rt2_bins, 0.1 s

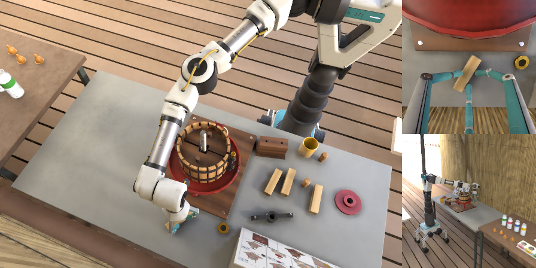R 698 -370 42, 0 0 -100, 54 84 0, 36, tips 0 -25 199, 21 12 199, -21 12 199. Base. Camera 885 -205 1091, -45 -17 -88, -32 95 -2

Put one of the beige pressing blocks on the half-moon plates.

0 128 128 125 128 128 128 177 128 128 128 128 128 128 128 128 128 128 128 128
